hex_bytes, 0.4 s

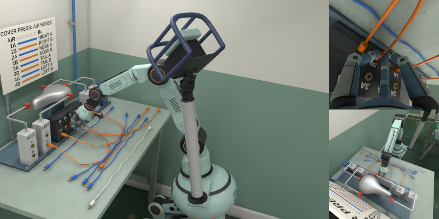R -393 858 1436, -49 87 7, -13 1 -99, 5, tips 0 -19 146, 9 1 149, -1 3 146. Base. Camera 919, 4 44 90, 100 -10 0

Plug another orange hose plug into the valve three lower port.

8118057FC800800800FFF8007308268A985B85676485984C7FA800800
